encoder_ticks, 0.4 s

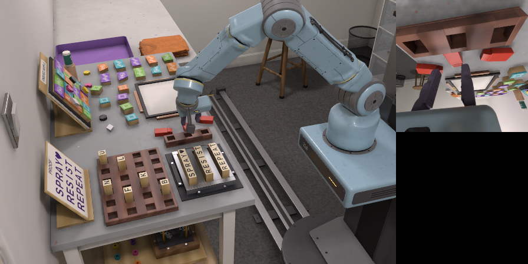R joints -10 41 -31 104 -8 37 60, 565 -165 36, 4 -34 -94, 99 12 -1, 37. Torso joints 505. Base. Camera 779 939 794, -18 -79 -58, -97 25 -3
1935,2519,1701,3235,1955,2468,2730,37,505,0,0,2048

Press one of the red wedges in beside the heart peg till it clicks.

1937,2526,1704,3238,1962,2453,2735,37,505,0,0,2048
